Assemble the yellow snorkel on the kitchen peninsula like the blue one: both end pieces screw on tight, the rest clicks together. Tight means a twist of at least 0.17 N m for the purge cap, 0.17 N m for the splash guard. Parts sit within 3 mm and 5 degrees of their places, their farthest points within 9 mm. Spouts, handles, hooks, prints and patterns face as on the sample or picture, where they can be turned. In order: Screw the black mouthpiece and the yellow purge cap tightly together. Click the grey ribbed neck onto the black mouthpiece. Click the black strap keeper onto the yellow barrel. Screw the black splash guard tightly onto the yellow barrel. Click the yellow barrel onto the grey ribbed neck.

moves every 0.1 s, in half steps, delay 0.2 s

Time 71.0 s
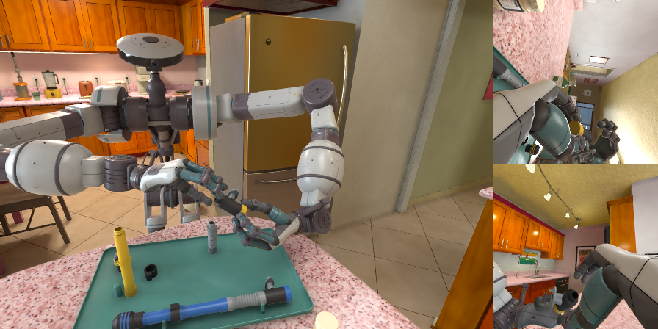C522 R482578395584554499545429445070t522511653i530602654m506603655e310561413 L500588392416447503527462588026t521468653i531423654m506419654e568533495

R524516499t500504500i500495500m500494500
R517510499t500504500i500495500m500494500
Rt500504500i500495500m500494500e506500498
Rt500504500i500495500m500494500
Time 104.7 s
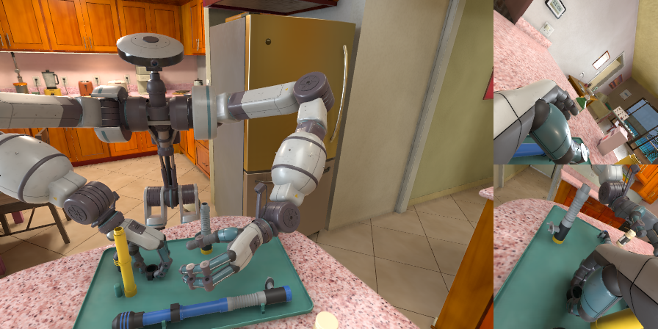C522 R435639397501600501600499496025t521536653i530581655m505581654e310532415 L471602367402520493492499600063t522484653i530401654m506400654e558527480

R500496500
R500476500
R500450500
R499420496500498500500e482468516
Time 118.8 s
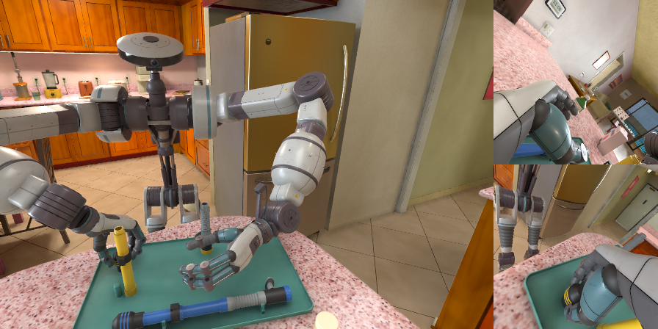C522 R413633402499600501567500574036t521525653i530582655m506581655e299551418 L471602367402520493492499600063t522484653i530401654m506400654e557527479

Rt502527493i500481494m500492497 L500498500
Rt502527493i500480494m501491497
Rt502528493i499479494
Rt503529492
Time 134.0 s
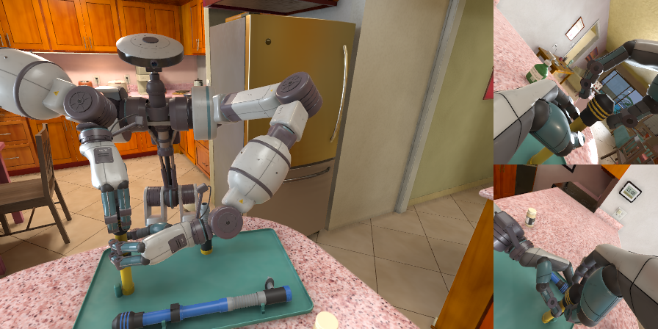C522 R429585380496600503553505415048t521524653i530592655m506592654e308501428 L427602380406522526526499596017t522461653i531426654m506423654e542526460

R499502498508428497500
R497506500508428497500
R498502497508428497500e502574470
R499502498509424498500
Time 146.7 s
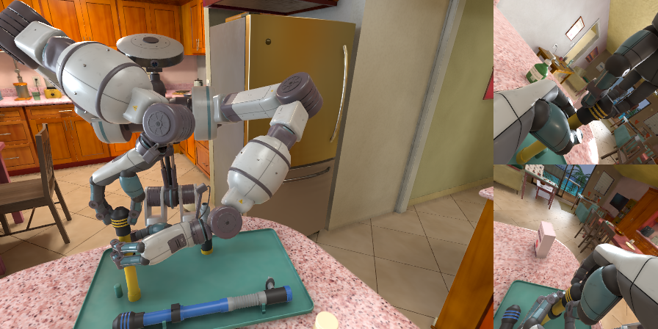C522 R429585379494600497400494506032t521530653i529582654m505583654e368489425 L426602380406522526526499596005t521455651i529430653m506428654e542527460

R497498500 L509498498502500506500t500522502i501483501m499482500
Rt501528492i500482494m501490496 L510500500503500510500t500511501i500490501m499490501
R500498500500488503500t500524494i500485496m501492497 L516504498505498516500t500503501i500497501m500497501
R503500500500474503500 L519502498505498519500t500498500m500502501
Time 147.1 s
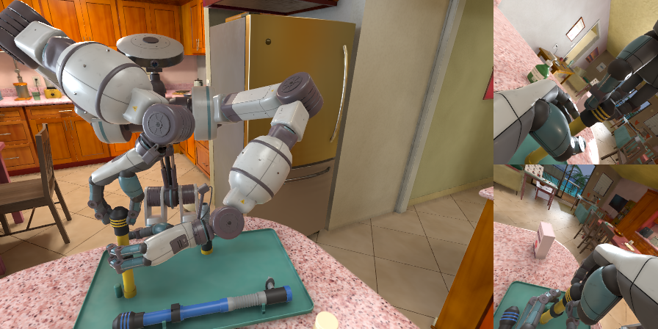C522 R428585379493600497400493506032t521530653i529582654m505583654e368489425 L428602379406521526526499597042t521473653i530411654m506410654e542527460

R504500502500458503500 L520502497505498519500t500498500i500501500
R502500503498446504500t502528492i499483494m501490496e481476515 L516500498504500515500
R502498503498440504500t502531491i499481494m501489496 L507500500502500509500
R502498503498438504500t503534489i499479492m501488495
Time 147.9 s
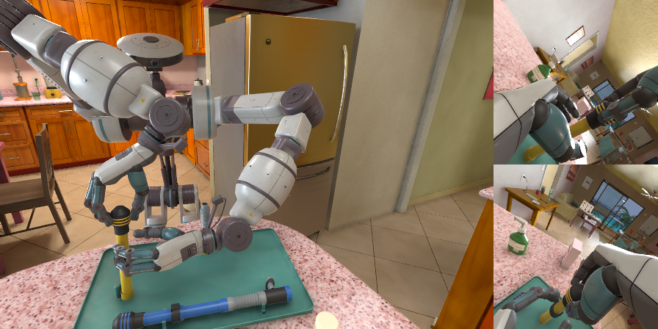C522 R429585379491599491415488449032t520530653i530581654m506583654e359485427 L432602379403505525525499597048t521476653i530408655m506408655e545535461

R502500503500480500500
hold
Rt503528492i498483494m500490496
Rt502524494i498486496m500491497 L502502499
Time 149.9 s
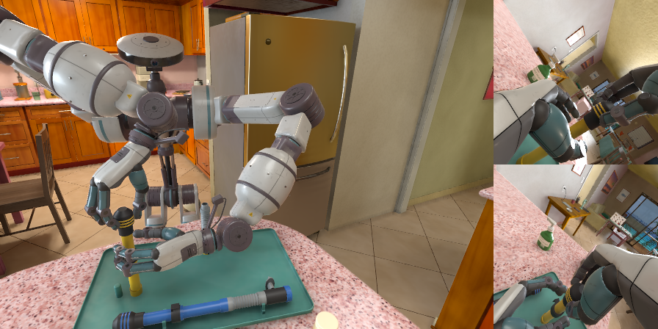C522 R432585379498600497432496427032t521530653i530582654m505583653e349488425 L432602379403505525525499597048t521476653i530408655m506408655e545534461

Rt504534489
Lt500499500i500503500m500502500
Lt500495500i500506500m500505500
Lm500505500
L502500496i500506500m500505500
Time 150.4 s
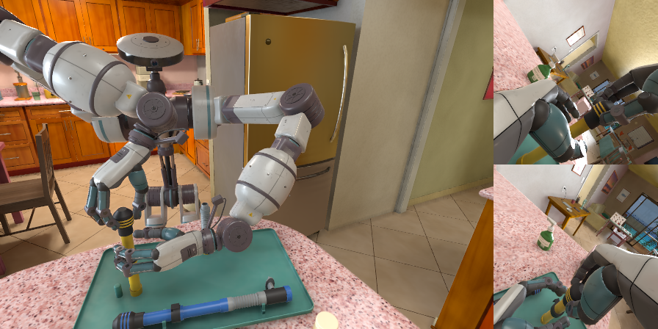C522 R432585379498600497432496427031t521530653i530582654m506583654e349488425 L432602379403505525525499597047t521476653i530410655m506408655e545535461

Lt500496500i500506500m500505500
Lt500496500i500506500m500505500
Lt500496500i500506500m500505500
Lt500496500i500506500m500505500
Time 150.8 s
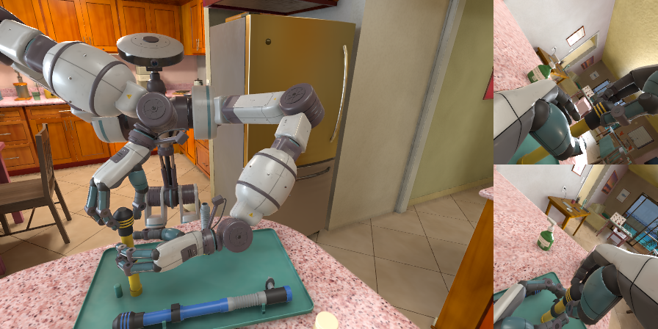C522 R432585379498600497432496427031t521530653i530582654m506583654e349488425 L432602379403505525525499597034t522471653i530417655m506415655e545535460

Lt500496500i500506500m500505500
Lt500495500i500502500m500505500
L500500500t500495500m500505500
Lt499500500i500500499m500506500
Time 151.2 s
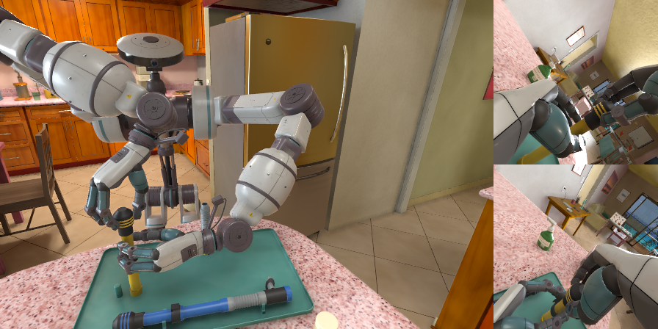C522 R432585379498600497432496427031t521530653i530582654m506583654e349488425 L432602378403505525525499597024t522466653i530423655m506421655e545535460

Lt501489497i500511497m500504498
Lt502476492i499520493m500508495
L500500500t504466487i499526491m501511494
hold
Li500525490m501511495
R500508497500502500500 Lt504468488
R500508497500506500500
R500508497500510500500
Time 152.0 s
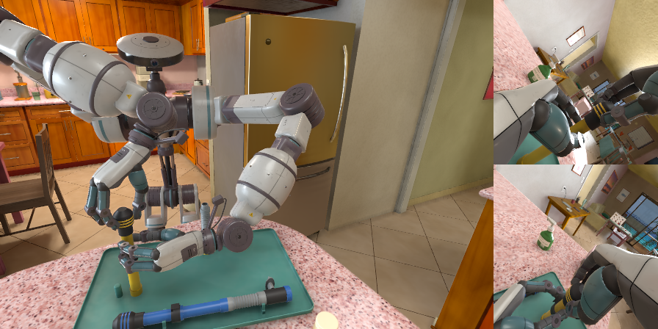C522 R432585379498600497431496427031t521530653i529582654m506583653e349488425 L432602379403505525525499597018t522462653i531424655m506424654e545535461

R500508500500514500500
R500508500500516500500
R499508498500516500500
R500508497500514500500
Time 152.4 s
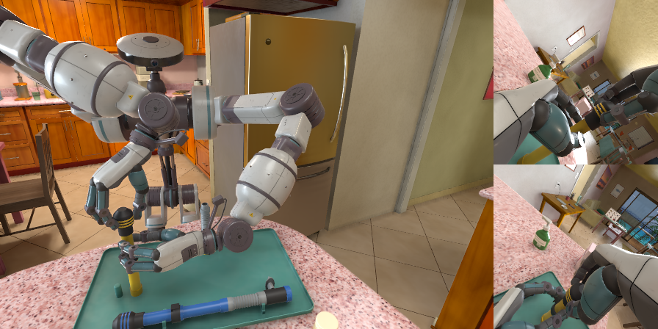C522 R432585379498600497426496433032t521530653i529582654m506583654e350488425 L433602379403505525525499597018t522462653i532425655m506424654e545535461

R499508498501516502500
R500508500501516502500
R500508500500512500500
R500508500500508500500
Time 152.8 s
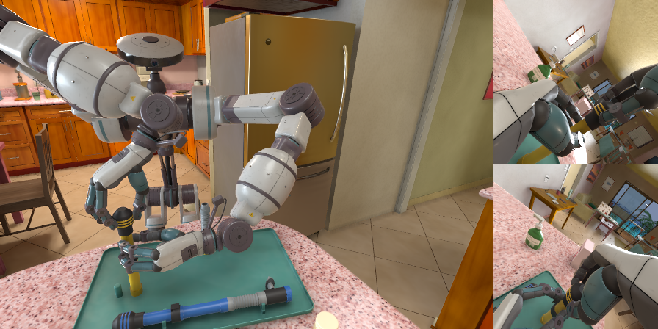C522 R431585379497600497420496441032t519530653i530581654m506584654e353489424 L432602379403505526526499597017t522462653i532425655m506424654e545534460

R499508498500506500500
R499508498500506500500
R500500500500500500500 L500500500500500500500
Rt508534490
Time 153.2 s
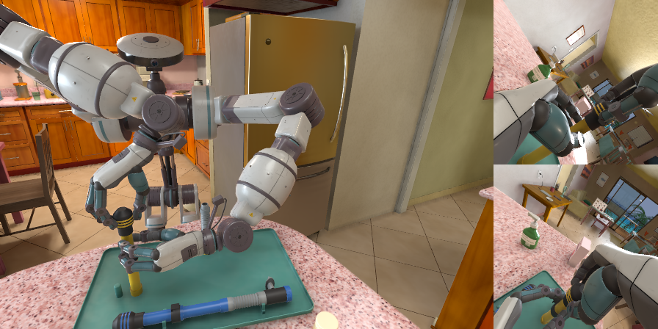C522 R431585379497600497417496445032t519530653i530581654m506584654e354489424 L433602379403505526526499597017t522462653i532425655m506424654e545534460

L500500500
hold
hold
R500502500500504500500
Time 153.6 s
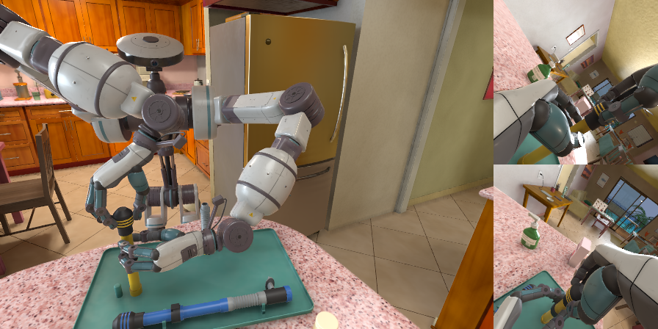C522 R431585379497600497417496444032t520530653i530581654m506583654e354489424 L433602379404505526526499596017t522462653i532425655m506424654e544534460

R499502498500508500500
R499502498500510500500
R500502500500508500500
R500502500500506500500
Lt505468488
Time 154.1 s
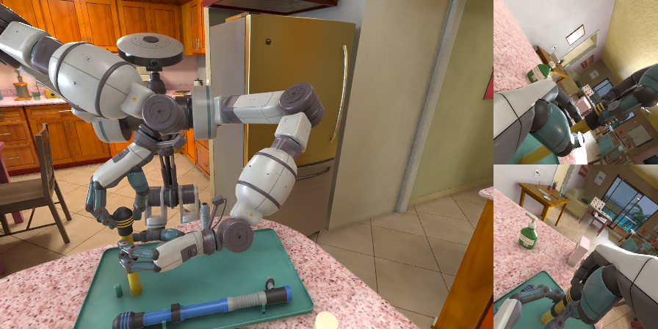C522 R431585379497600497415496447032t520530653i530581654m506583654e355489424 L432602379404505526526499596017t522462653i532425655m506424654e544534460

hold
hold
L502500499t502483495i498513496m500506498
Lt499500500i500501500m500501500
Lt500501500i500499500m500499500
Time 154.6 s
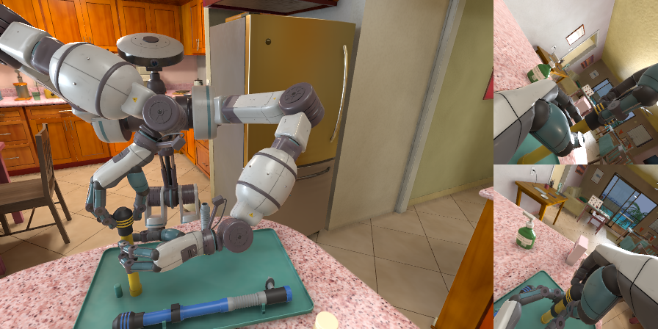C522 R431585379497600497414496449032t520530653i530581654m506583654e355490424 L433602379404505526526499596017t522462653i532425655m506424654e544534460

hold
Lt500500499i500500499m500499499
L501502502t500501500i500499500
L503500500t500505500i500495500m500495500
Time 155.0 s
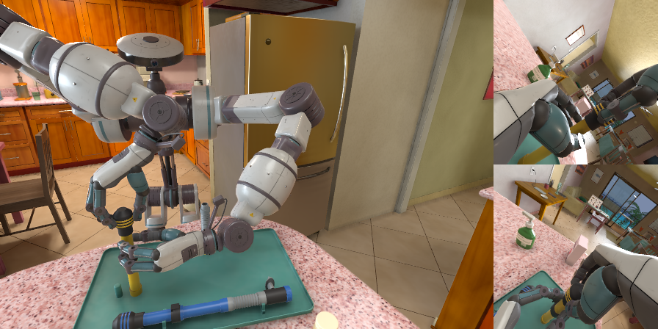C522 R431585379497600497414496449031t522530653i530582654m506583654e355490424 L433602378404505526526499597021t521464653i532422656m506422655e544534460

Rt504531490i500480493m501490497 L506500498t500509500i499489499m500490500
Rt504534488i500478492 L518500494t500511501i499487499m500488500
Rt503532490i499480493 L533500490t500511500i499488499m500489500
R502502499t502526493i499483495m500492498 L544498489t500510500i499490500m500490500
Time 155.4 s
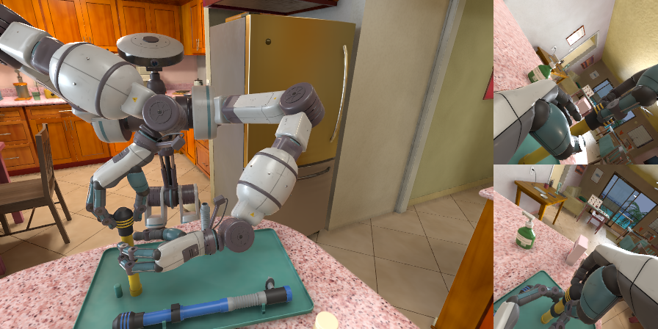C522 R431585379497600497414496449031t523530653i530582654m506582654e355490424 L434602378404505526526499597034t521470653i531415655m506415654e545534461

Rt502529492i499481494m500491497 L549496488t500510500i499491500m500490500
Rt502532490i499478493m501490497 L544498491
R500498500t502534489i499477492m501489496 L536498495t500504500
R500478500500498500500 L537492509t500501500
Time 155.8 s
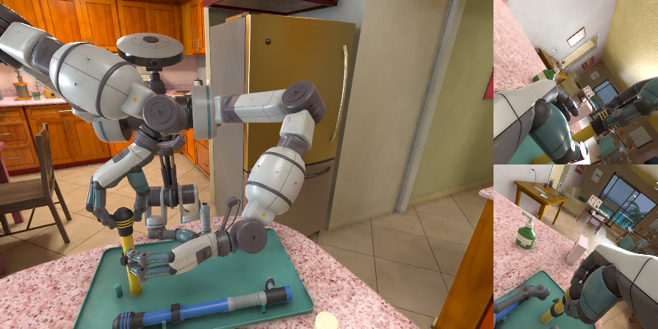C522 R431585379497600497414496449031t523530653i530582654m505582654e355490424 L443601376403505526525499597060t521482653i530402655m506402654e546533462

R500450500500490500500t502531491i499479493m501490497 L545484529499500498500
R503422510500470500500t501524494i499484495m501493498e464460528 L563474552499500496500
R507412525500448500500t501525493i499483495e445454537 L577468567498502494500e525472542
R514418547499434498500t501529492i500481494m501491497e432456540 L585464574497502492500e546460583
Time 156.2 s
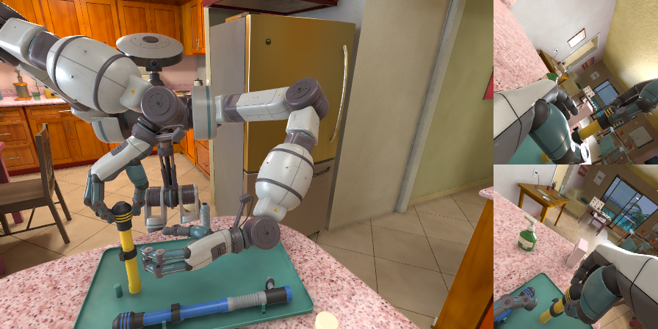C522 R432579378497600497417496445031t523530653i530582654m506582654e354488425 L451599379403506525525499597064t521484653i530400655m506399654e549531467

R520438565500428500500t501533489i500479492m501490496e428468535 L585470574498502491500
R525446572500428500500t501534489i499478492m501489496e432478530 L587466570498500491500
R527452570500428500500i499478492e427486526 L587464567497502492500
R527458565502428499500e429500517 L588466568497504492500
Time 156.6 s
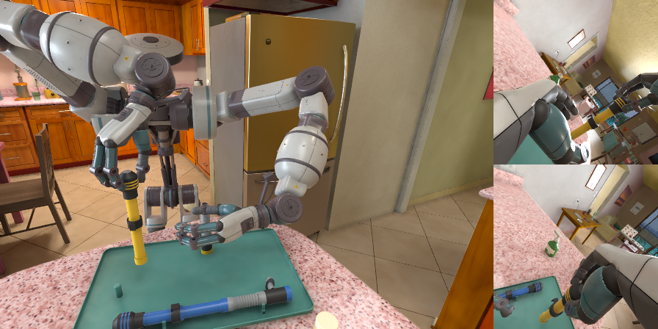C522 R435563389498600496450496413031t523530653i530581654m506583654e342479433 L468593394404511525525499597064t521484653i530400655m506399654e559523484

R528462562502428499500e432510510 L582468571498504491500
R531460557502428499500e440518504 L569468573498504491500
R535462552503428498500e446524499 L549474573497502492500
R541462547503428498500e452528494 L510490553
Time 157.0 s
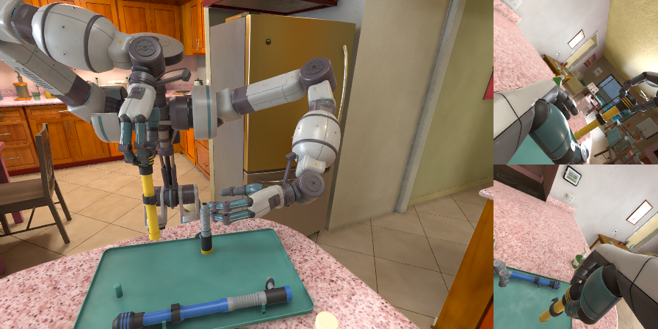C522 R441555402500600495499495400031t522530653i530581654m506582654e329478437 L485586408405517525526500597064t521484653i530400655m506399654e566516504

R547460542503428498500e466530488 L478500530
R554462534502428499500e480536477 L473508511502504499500
R560460529503428498500e495538471
R566458530503428498500e510540464
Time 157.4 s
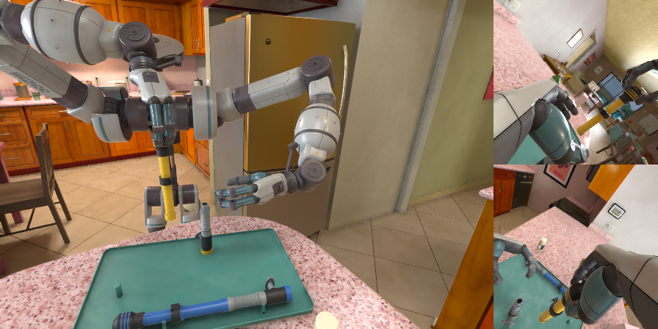C522 R450546412501600496548496412031t522530653i530581654m506582654e320483436 L486585418405519526526500597064t521484653i530400655m506399654e569514517

R573458532503428498500e530544457 L502500499500500500500
R576462533502428499500e543544454 L501498502
R570480529503432500500
R549506518504448499500
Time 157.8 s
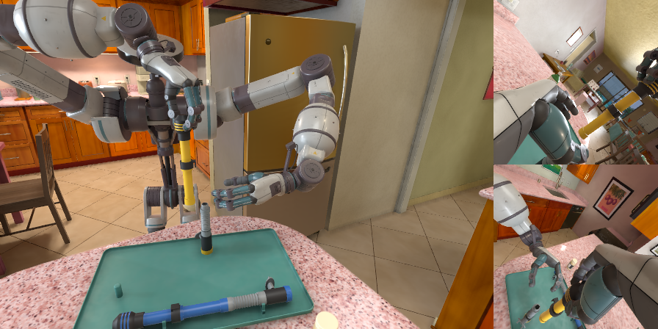C522 R463537419503600497585496447031t522530653i530581654m506582654e322489430 L485584417406520527527500596064t521484653i530400655m506399654e568513516

R525528506504466499500
R504528499503484498500
hold
R498500504
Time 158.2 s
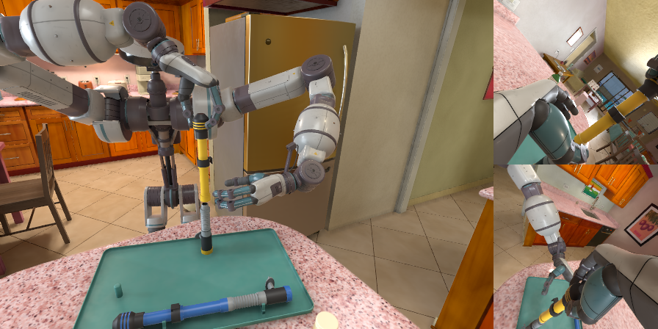C522 R472539422503600499597497478031t522530653i530581654m506582654e331499421 L486585417406520526527500596064t521484653i530400655m506399654e568513516

hold
hold
hold
R502504496 L502502496
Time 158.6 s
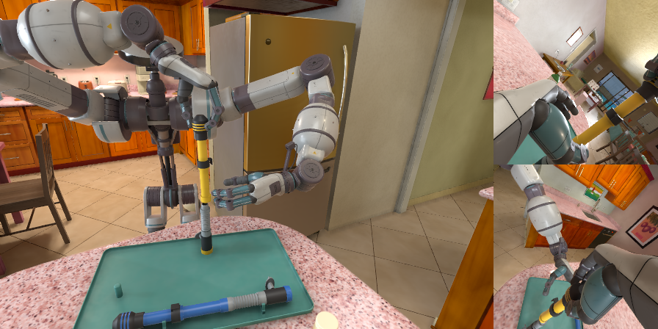C522 R471539423504600500598496479031t522530653i530581654m506582654e330501420 L485585418406520526527500596064t521484653i530400655m506399654e568513516

R502504496
hold
R500500500500498500500
hold
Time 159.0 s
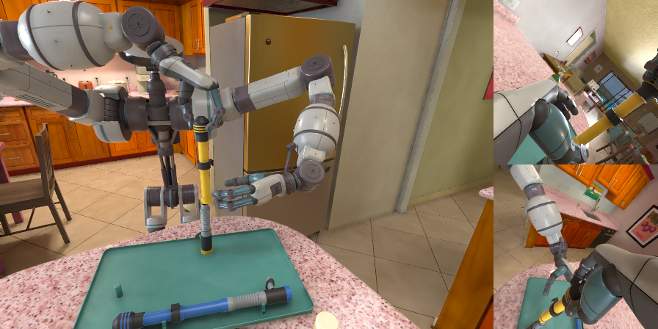C522 R472540422504600500598496478031t522530653i530581654m506582654e331501420 L486585417406520526527500596064t521484653i530400655m506399654e568513516

R500500500
hold
R499500498498498501500
R499502498498494504500t501534489
R499502498498492504500
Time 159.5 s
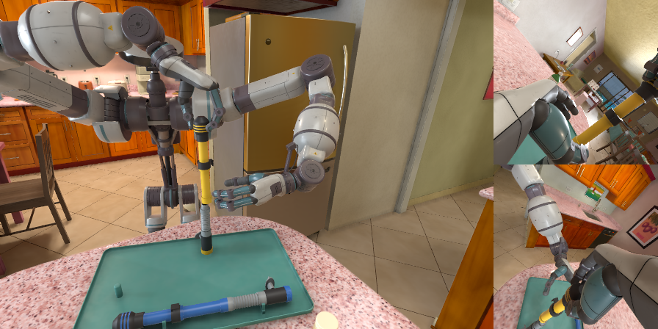C522 R472540422504600500598496479031t522530653i530581654m506582654e331502420 L486585417406520526527500596064t521484653i530400655m506399654e568513516

hold
hold
R500500500
L500500500
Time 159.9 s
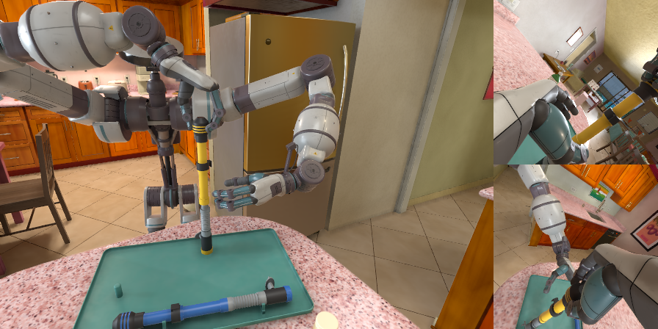C522 R471541422502600499599498483031t522530653i530581654m506583654e332502419 L486585417406520526527500596064t521484653i530400655m506399654e568513516

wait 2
Rt500529492i499482495m500491497
R498498501t500524494i499485496m500493498 L498498501
hold
Ri499485495m501492497
hold
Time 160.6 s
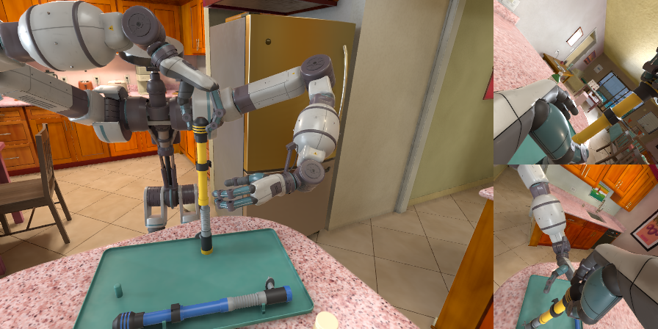C522 R471541422502600499599498483032t521530653i530581654m506583654e331502419 L486585417406520526527500596064t521484653i530400655m506399654e568513516

hold
hold
hold
R503502500500502500500
R506504501
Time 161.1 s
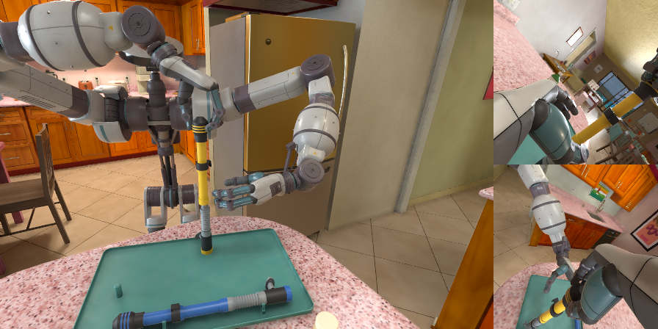C522 R471540422502600499599498483032t521529653i530581654m506583654e331502419 L486585417406520526527500596064t521484653i530400655m506399654e568513516

R506508501500502500500
R503510500
R500510500e497496502
R499508498
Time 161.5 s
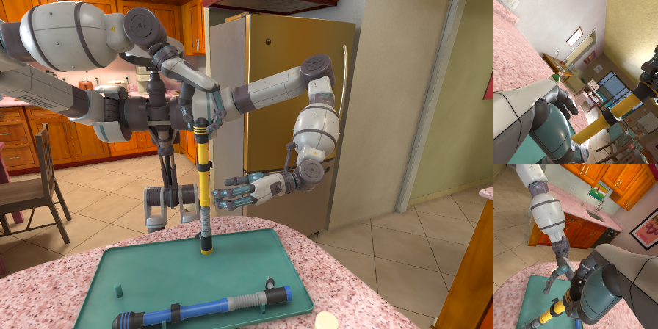C522 R472541422502600499598498482032t521529653i530581654m506583654e332502419 L485585418406520526527500596064t521484653i530400655m506399654e568513516

R497508500
R498508501
R500508500
Rt502528492i499484495m500491497
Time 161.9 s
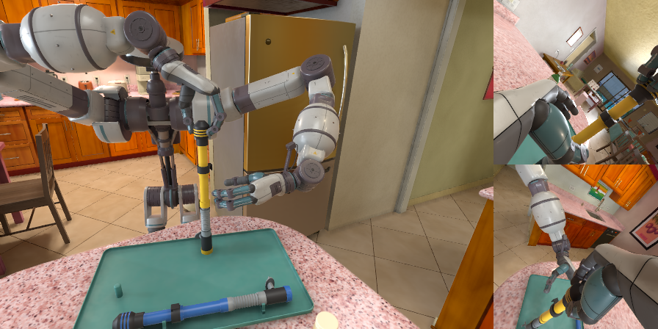C522 R472543422502600499598498482032t521529653i530581654m506583654e332502419 L485585418406520526527500596064t521484653i530400655m506399654e568513516

Rt503531491i499482494m500490497
Rt504535489i499479493m501489496
L496500501t500497500i500502500m500502500
R500502500500502500500 L480502500t500494500i500505500m500505500
L467502500
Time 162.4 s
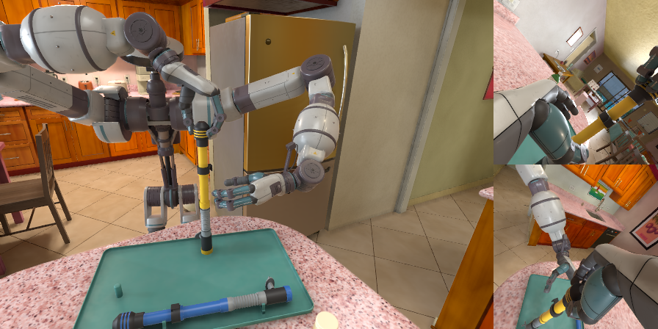C522 R472544422502600499598498482032t521530653i530581654m506583654e332502419 L485585418406520526527500596064t521484653i530400655m506399654e568513516

R500502500500504500500 L463502501499500498500t500495500i500505500m500505500
L464502502t500496500i500505500m500505500
L466504506i500505500m500505500
L471506505502500499500t500497500i500505500m500505500
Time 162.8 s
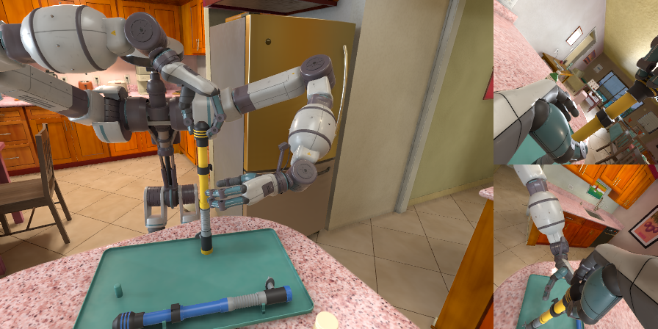C522 R472544422502600499598498480032t521530653i530581654m506583654e332502419 L479585418406520526527500596053t521478653i530406655m506405654e568513515

L474506505t500497500i500505500m500505500
L476504506t500496500i500505500m500504500
Lt500496500i500505500m500504500
L496500501t500496500i500505500m500504500
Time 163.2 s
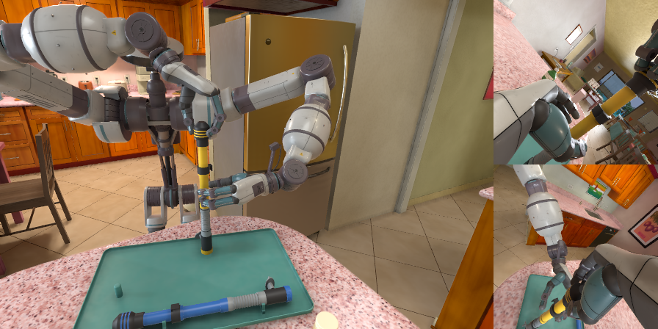C522 R472544422502600499598498480032t521530653i530581654m506583654e332502420 L473586419406521527527500596043t521475653i530412655m506411654e568513513

Lt500496500i500505500m500504500
Lt500496500i500505500m500504500
Lt500496500i500505500m499504500
Lt500496500i500505500m499504500
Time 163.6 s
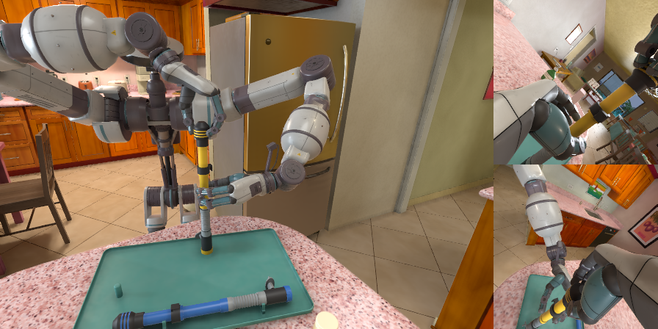C522 R472544422502600499598498480032t521530653i530581654m506583654e332502420 L472587419406521527527500596034t521471653i530417655m506416654e568513513

Lt500496500i500505500m500505500
Lt500496500i500505500m500505500
Lt500495500i500501500m500505500
Lt500501500m500505500
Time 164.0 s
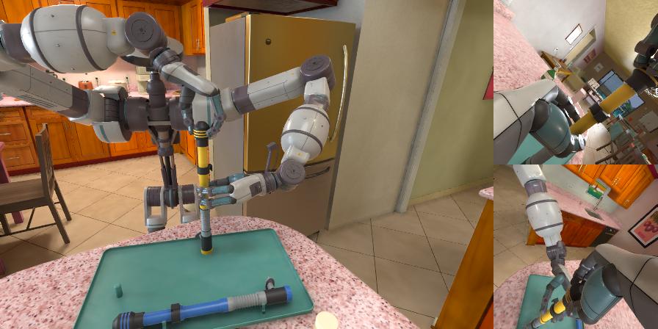C522 R472544422502600499598498480032t521530653i530581654m506583654e332502420 L472587419406521527527500596023t522466653i530423655m506421654e568513513

Lt500491498i500507498m500502499
Lt502478493i500516495m501506497
Lt503465487i499523491m501509495
Lt504465487m501510495
R500504500t505535489 Li499523490m500511495
R500506500t505534489m500489496 L500504500
R500510500t505532489i499480493 L500508500
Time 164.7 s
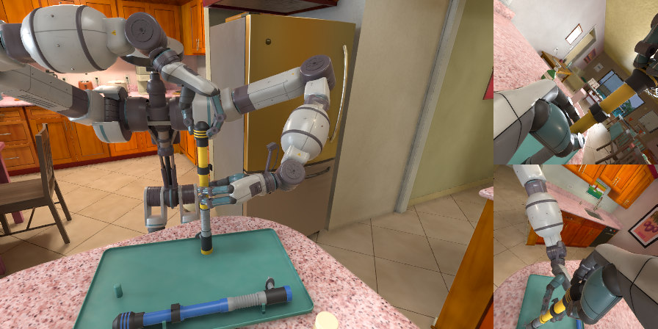C522 R472544422502600499598498480032t521530653i530581654m506583654e332502420 L472587419406521527527500596018t521463653i529425655m506424654e568513513

R502514499t505535489i499479493 L502510499i501523491
R502514499 L502510499
R502514499 L502510499
hold
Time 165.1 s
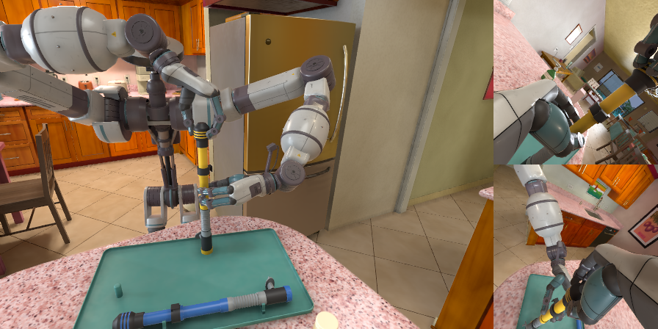C522 R472545422502600499598498480031t522530653i531581654m506583654e331502419 L472587419406521527527500596018t521463653i529426654m505424654e568514512

R500512497 L500506500
R500512497
hold
hold
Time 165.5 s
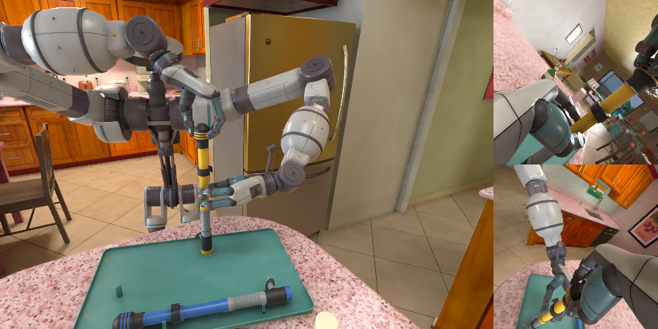C522 R472545422502600499598498480031t522530653i531581654m506583654e331502419 L472588420406521527527500596018t522463653i531426655m506424654e568514512

R503504498 L502500499
R502498499 L500496500
R502494499 L500492500
R500490500 L500490500
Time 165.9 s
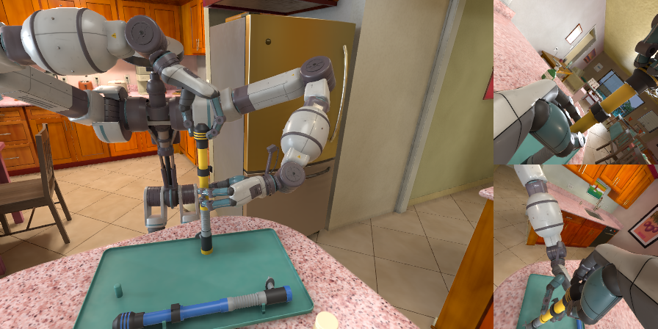C522 R472545422502600499598498480031t522530653i531581654m506583654e331503419 L472588419406521527527500596018t522463653i531426655m506424654e568515512

R500490500 L500490500
hold
hold
hold
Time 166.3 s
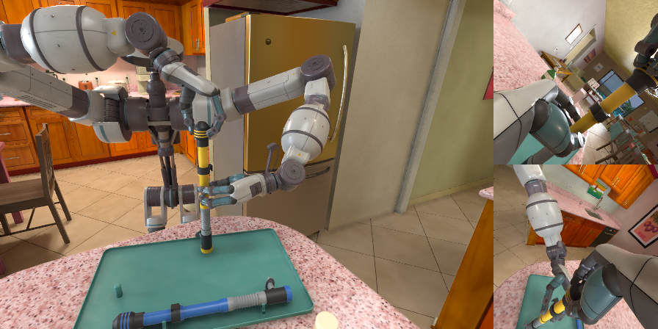C522 R472544422502600499598498480031t522530653i531581654m506583654e332502419 L472587419406521527527500596018t522463653i531425655m506424654e568513513

hold
R500500500
hold
hold
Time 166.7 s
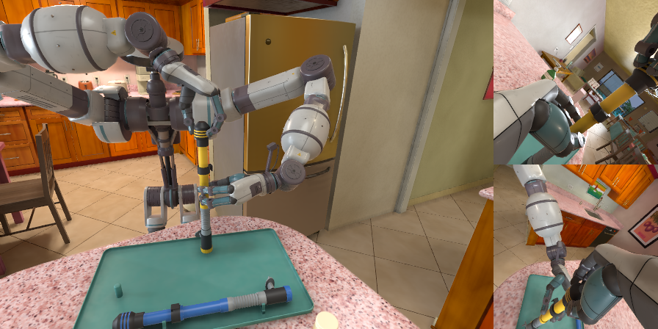C522 R472544422502600499598498480031t522530653i531581654m506583654e332502419 L472587419406521527527499596018t522463653i531426655m506424654e568513513

R500504500 L498506501t503473491i498519493m501509497
R500510500 L500512500t501489498i499507498m500503499
R502512499 L500512500t500501500i501500500m499500500
R502510499 Li501500500m500500499
